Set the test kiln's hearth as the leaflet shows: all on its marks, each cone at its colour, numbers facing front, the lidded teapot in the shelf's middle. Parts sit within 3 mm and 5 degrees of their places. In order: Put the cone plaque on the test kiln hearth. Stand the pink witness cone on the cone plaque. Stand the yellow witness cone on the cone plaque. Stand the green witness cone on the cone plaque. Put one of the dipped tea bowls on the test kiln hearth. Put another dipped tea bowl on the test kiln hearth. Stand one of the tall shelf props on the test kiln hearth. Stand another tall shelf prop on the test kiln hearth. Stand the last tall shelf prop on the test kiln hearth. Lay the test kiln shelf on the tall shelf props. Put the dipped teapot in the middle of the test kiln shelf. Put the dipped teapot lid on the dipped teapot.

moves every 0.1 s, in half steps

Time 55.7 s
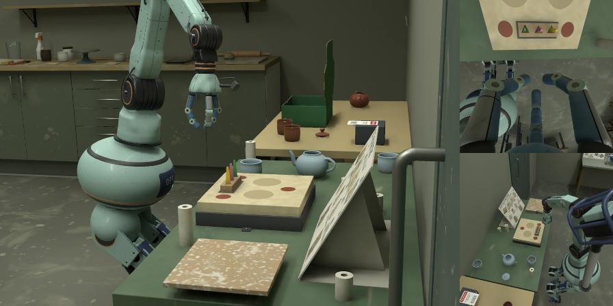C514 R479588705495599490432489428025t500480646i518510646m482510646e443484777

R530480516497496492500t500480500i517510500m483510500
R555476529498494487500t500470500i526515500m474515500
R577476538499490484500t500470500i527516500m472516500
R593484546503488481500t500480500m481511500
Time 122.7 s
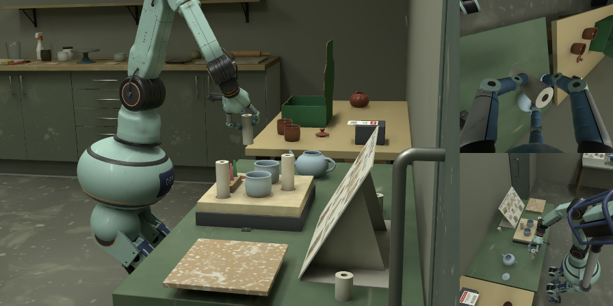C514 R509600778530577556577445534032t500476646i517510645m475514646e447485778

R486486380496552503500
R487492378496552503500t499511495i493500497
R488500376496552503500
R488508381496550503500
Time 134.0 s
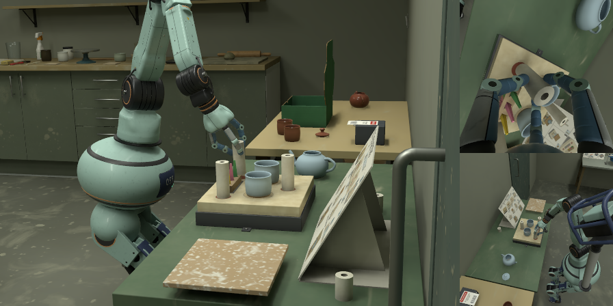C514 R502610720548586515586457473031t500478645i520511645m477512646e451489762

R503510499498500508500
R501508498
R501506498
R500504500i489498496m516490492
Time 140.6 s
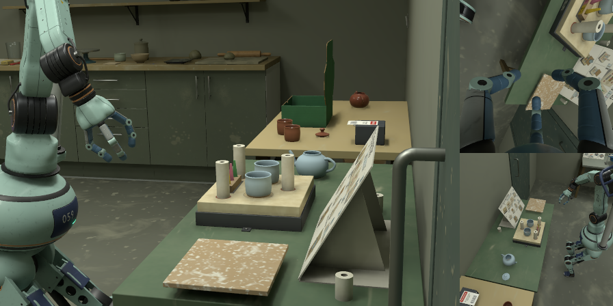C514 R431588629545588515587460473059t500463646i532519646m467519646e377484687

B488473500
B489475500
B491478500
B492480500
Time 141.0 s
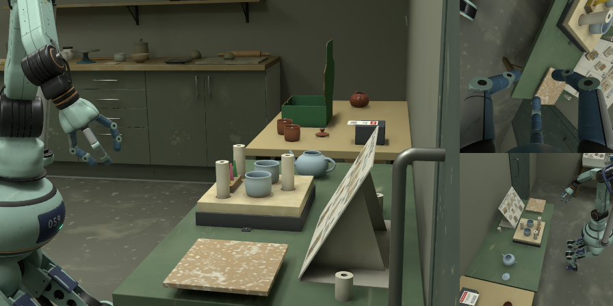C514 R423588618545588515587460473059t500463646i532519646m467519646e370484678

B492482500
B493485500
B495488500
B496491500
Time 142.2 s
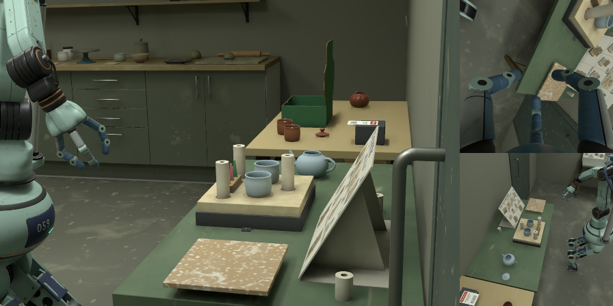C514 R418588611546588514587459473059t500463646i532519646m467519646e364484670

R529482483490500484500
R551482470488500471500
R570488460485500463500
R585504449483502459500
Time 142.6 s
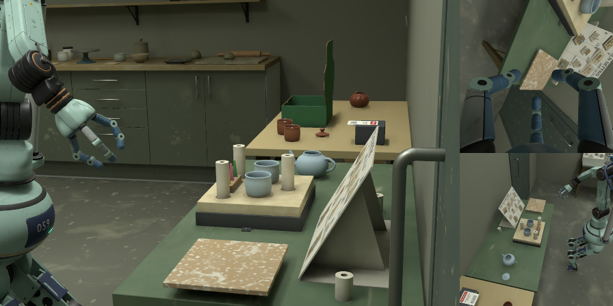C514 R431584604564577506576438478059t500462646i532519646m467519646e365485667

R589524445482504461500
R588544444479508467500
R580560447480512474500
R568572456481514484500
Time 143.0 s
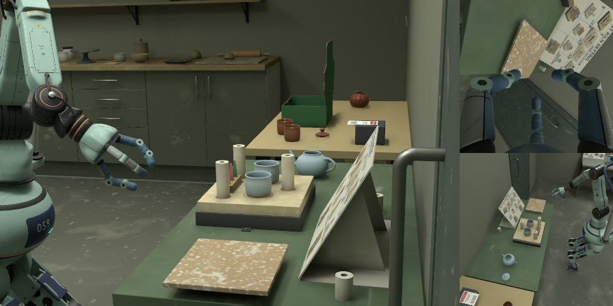C514 R450595592579561493559421484059t500462646i532519646m467519646e374491652

R554578465482514491500
R537574476487512495500
R523566485493510501500
R513548493496506503500
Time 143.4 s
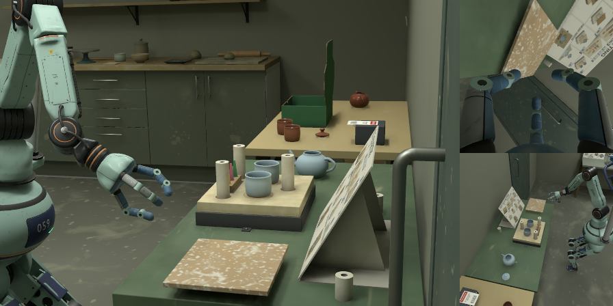C514 R458609587579559482557419486059t500462646i532519646m467519646e384500642

R505532498498504504500
R502514501
hold
hold
Rt500503501i500500502m501499501
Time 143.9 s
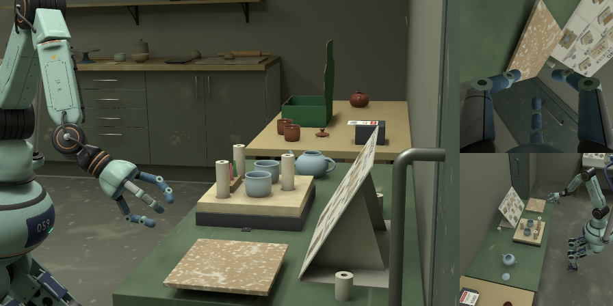C514 R458612587578559481557419486059t500462646i532519646m467519646e386502641

Rt500521503i495498504m506496503
Rt500542499i489497507m511493508
Rt500557488i484495507m515491508
Rt500548483i486496505m514492505
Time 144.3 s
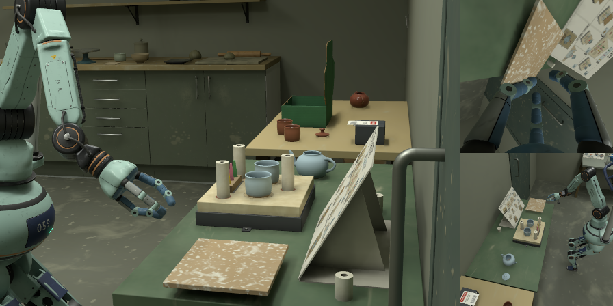C514 R458612587578559481557419486032t500492649i527518652m472516653e386502641

Ri490496502m510494501
Ri495498500
Rt500502498i497498499m503498499
Rt500493505i493495491m505497492
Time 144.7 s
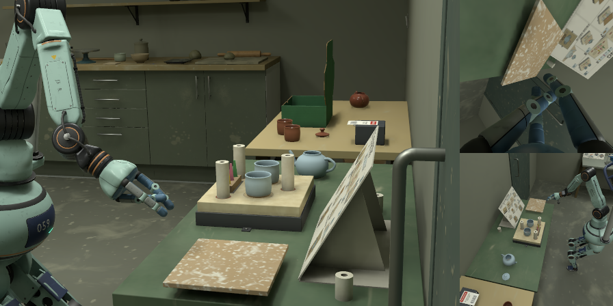C514 R458612587578559481557419486030t500530633i515514655m484509656e386502641

Rt500483511i496494476m505498477
Rt500472514i502497460m501500460
Rt500476510i508501466m493504462
Rt500480509m495505477
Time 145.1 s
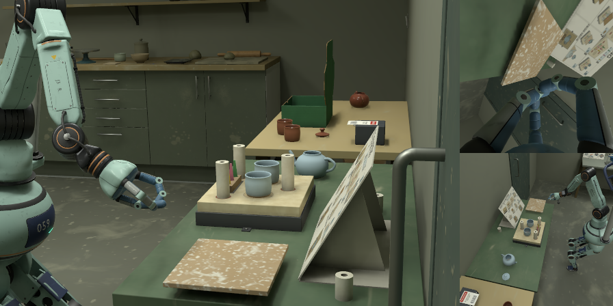C514 R458612587578559481557419486011t500511643i514507620m486505621e386502641

Rt500491503i502502488m497504491
Rt500498500i502502495m497502497
Ri501501497m498501496
R500508500
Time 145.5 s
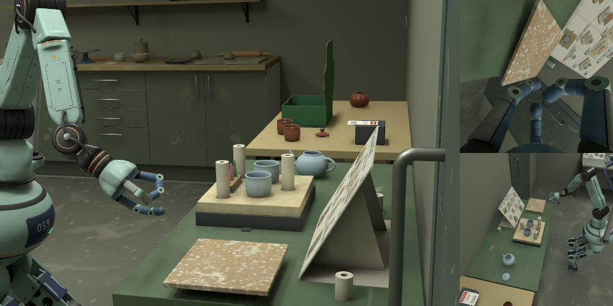C514 R458612587578559481557419486009t500501647i516509609m484509610e386502641

R503522499
R505540498
R509558496
R512570495
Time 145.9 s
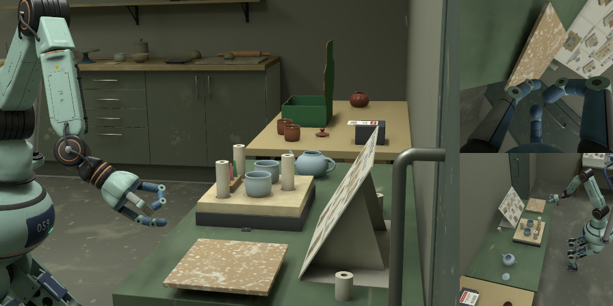C514 R459620587578559481557419486010t500500647i516509608m483509608e390507636

R513576496
R511570497
R511564497499500502500
R508552497
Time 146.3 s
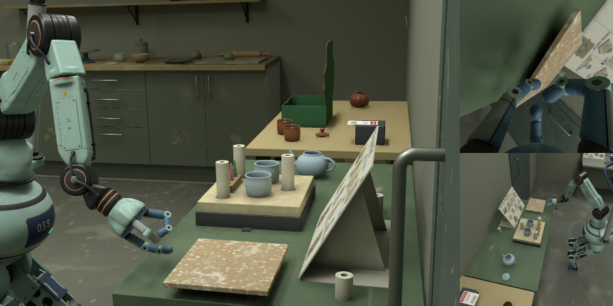C514 R462636586578560481558420486010t500500647i516509608m483509608e397518629

R505540498
R504532500
R505522498
R503516499
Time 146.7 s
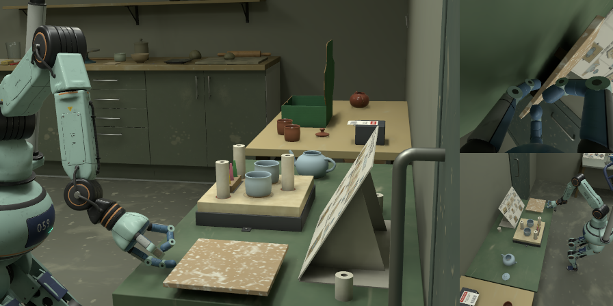C514 R463643585578560481558420486010t500500647i516509608m483509608e400524626

R500510500
R500506500
hold
hold
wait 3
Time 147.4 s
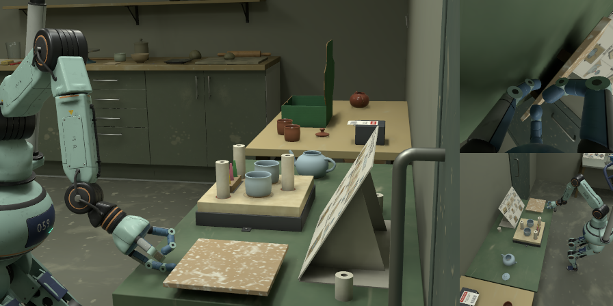C514 R463645585578560481558420486010t500500647i516509608m483509608e400526625

R504500500
R510498498
R518498496
R526498493
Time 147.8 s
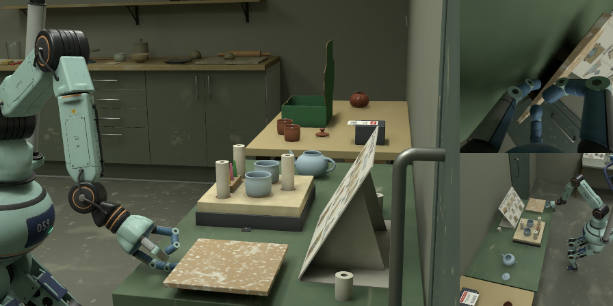C514 R466644585578560481558420486010t500500647i516509608m483509608e401526626

R531498492501500503500
R537498490
R537498490
R534500491
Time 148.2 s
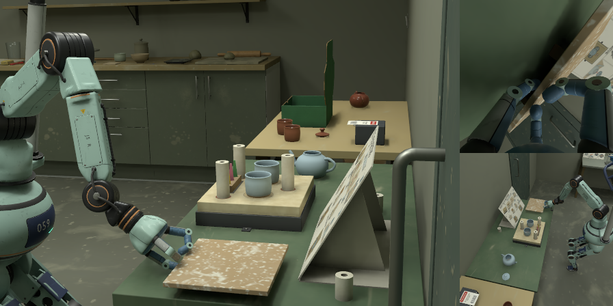C514 R474644583577561481559421486010t500500647i516509608m483509608e403528627

R528500494
R521500495499500497500
R519500494
R519498494499500497500
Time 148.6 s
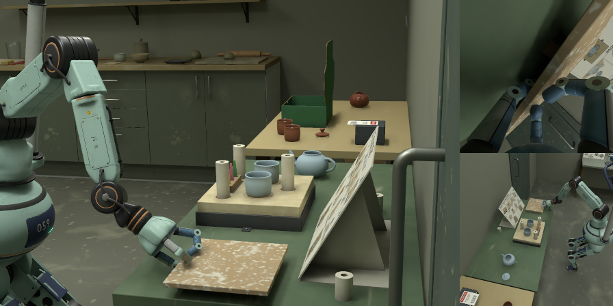C514 R479644581578560481558420486010t500500647i516509608m483509608e405530627

R514498498499500497500
R510500498499500497500
hold
R501500498
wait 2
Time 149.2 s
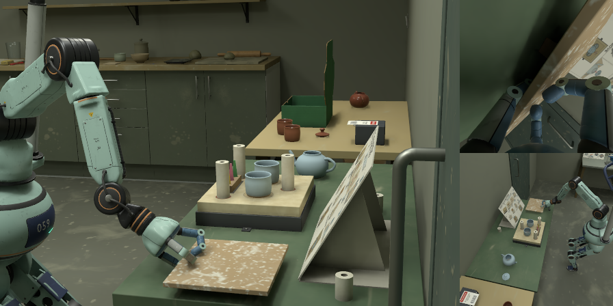C514 R481644581579558481557419486009t500500647i516509608m483509608e406531627

R500500500501500498500t500500499
R500500500499500497500
R500500500498500495500
R499498502498500495500
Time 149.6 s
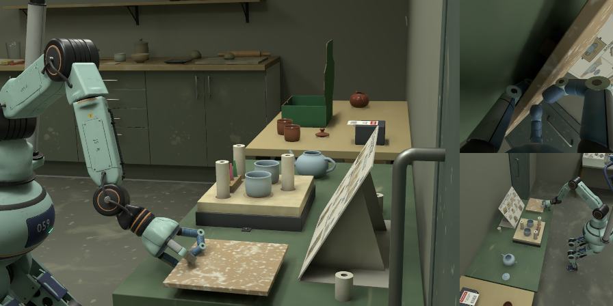C514 R481644581580557480555418486009t500500646i516509608m483509608e406532626

R497498501497500492500
R500498500498500490500
R500496500498500490500t500501500
R500496500497500489500
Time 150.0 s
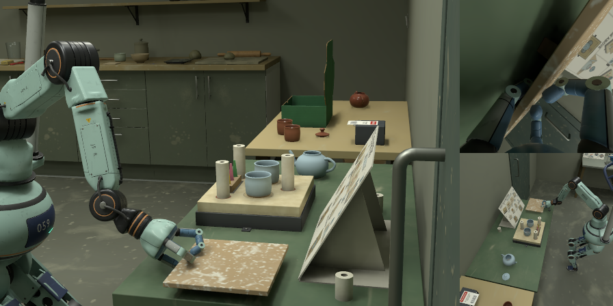C514 R481643581584551480549414487010t500499647i516509608m483509608e406533626

R500496500497500489500
R498496499498500487500t500503499
R498496499498500487500t500504498
R500496500497500489500t500505498
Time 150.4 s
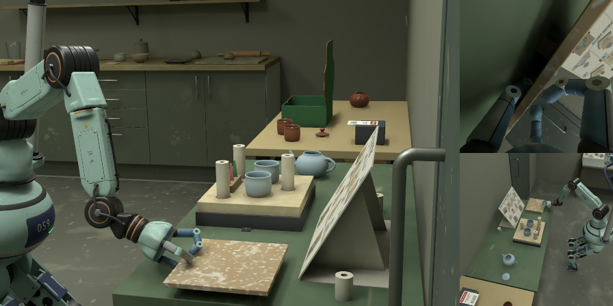C514 R481643581588543479542410489012t500496649i516509608m483509608e406536624

R500494500497500489500t500506497
R500494500497500489500t500508496
R500494500497500489500
R500494500496500487500t500510495
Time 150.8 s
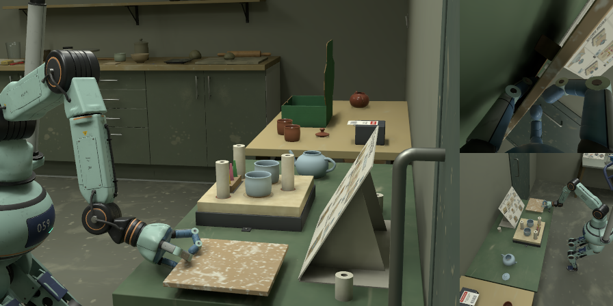C514 R481642581591536478535407491013t500495649i516509608m483509608e407538623

R500494500498500487500t500511494
R498494499498500490500t500511494
R500492500497500489500t500512493
R500492500496500491500t500513493
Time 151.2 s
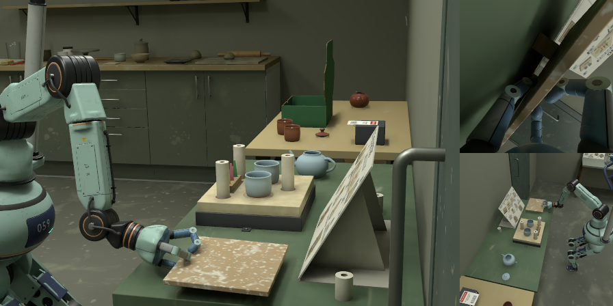C514 R481641581593529477529404493013t500495649i516510609m483510608e407541621

R500492500497500492500t500515492m500500501
R500490500499500493500t500516491
R500490500497500492500t500517490
R500490500497500492500t500518490i501498499
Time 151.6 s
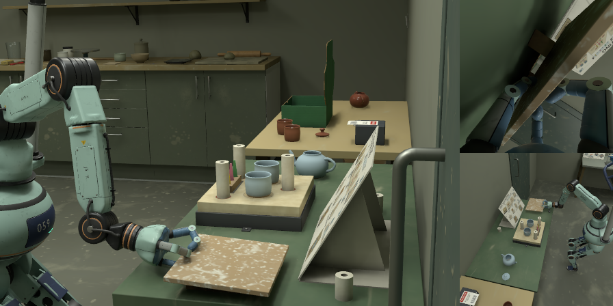C514 R481639581594524477523403494015t500493650i516511609m483511609e407542621

R500492500497500492500t500519489m501498500
R498490499497500492500t500520488
R498488499497500492500i500497498
R499488502498500490500t500522487i500496498m500497499
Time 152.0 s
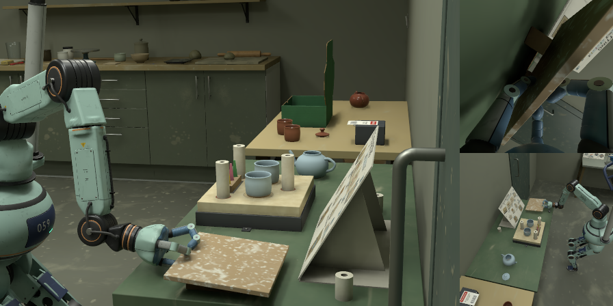C514 R481638581595520477520402495017t500492651i517512609m483511609e407543621

R499490502498500490500t500523486m500496498
R500490500497500492500t500527484
R498486499497500489500t500528483i500495497m500496497
R497484501497500489500t500530482
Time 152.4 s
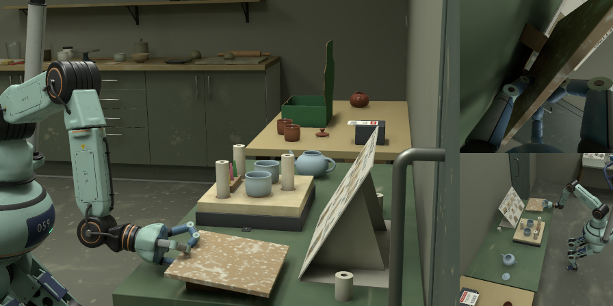C514 R481637581596516476516401496018t500490651i517512609m483511610e407544620

R497478501497500489500t500531481m501495496
R500472500498500487500t500533479i499494497
R500472500498500487500t500534478m501494496
R499474502497500489500t500534477i499494496m501494496
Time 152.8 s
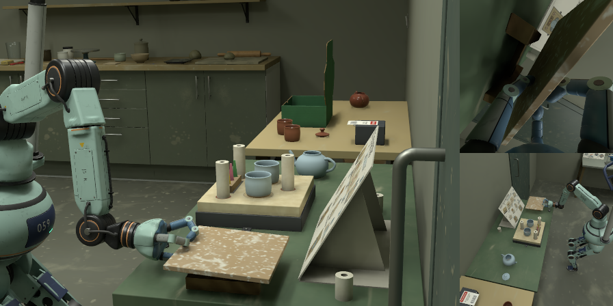C514 R481632581596511476510401497018t500490651i517511609m483511609e407542620

R499476502497500489500t500535476m501494496
R499480502t500536475
R500486500497500492500t500536474i499494497m501494496
hold
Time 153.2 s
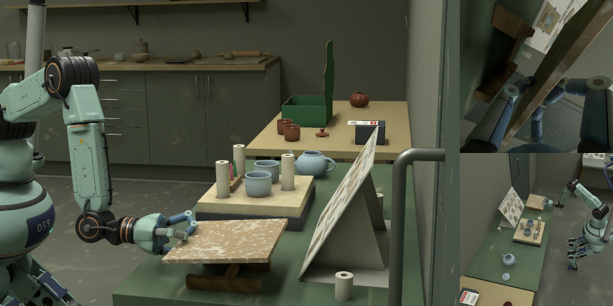C514 R481629581597508476508400498015t500493650i517509607m483510607e406541621

Rt500532477i498495499
R497496501t500531477i498496499
Rm501496499
Ri498497500
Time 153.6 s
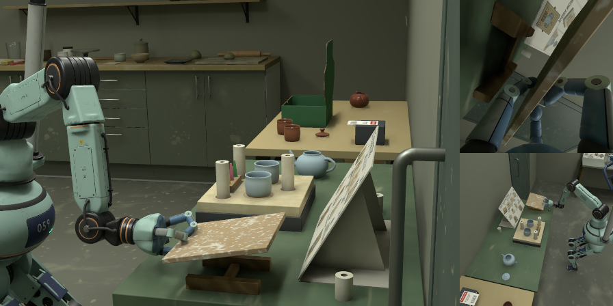C514 R481629581597507476507400498013t500494649i517508606m483509606e406541621

Ri499498501
Rt500530477m502496500
R501488503i499498501
R500482504t500530478i499498502m502497500
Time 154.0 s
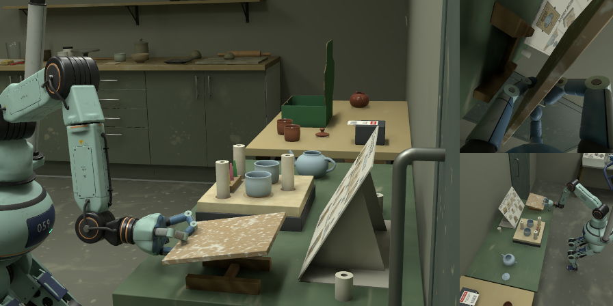C514 R481628581597507476507400498013t500494649i517509606m483509607e406541621

R501470512t500532476i499498502m502497501
R504460518i499498502m501497501
R507448531
R509442543
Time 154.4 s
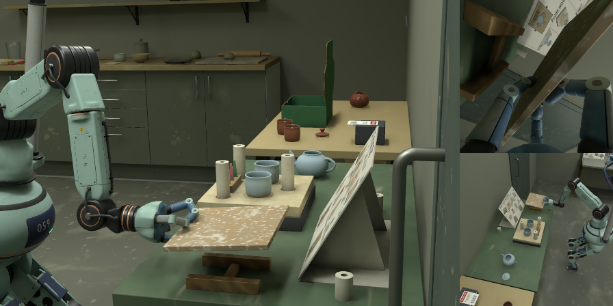C514 R482621585597507476507400498014t500493650i516510608m484510608e406534625

R511440557t500533476
R511440569500498496500i500496501
R514446577m500496501
R514452582497500496500
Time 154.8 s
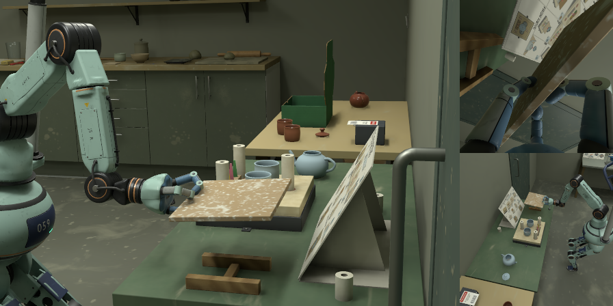C514 R484609599597508476508400497014t500493650i516511608m484510608e406521636

R514458586t500532477i501495501
R515460589
R516464590500500496500m500495501
R516468591
